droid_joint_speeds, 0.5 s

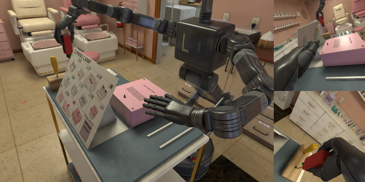R joints 113 41 -91 47 86 -70 6, 684 -402 274, 2 -6 -100, 100 0 2, 36, tips 14 21 124, 21 71 126, 4 73 126, -12 67 121, -28 67 109. L joints 79 47 -60 49 134 -88 -62, 567 293 148, -14 -50 -85, -38 82 -42, 30, tips 55 -104 74, 27 -144 97, 4 -154 102, -18 -145 98, -40 -122 85. Torso joints 241. Base. Camera 975 626 577, -52 -67 -53, -80 60 2

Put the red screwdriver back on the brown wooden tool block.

[-0.01, -0.03, 0.00, -0.05, 0.00, 0.01, -0.02, 0.78, 0.000, 0.000, 0.000, 0.000, 0.000, 0.000, 0.000, 0.000, 0.000, 0.000, 0.000, 0.000, 0.000, 0.000, 0.000, 0.00, 0.00, 0.00, 0.00, 0.00, 0.00, 0.00, 0.69, 0.000, 0.000, 0.000, 0.000, 0.000, 0.000, 0.000, 0.000, 0.000, 0.000, 0.000, 0.000, 0.000, 0.000, 0.000, 0.000, 0.000, 0.000, 0.000]
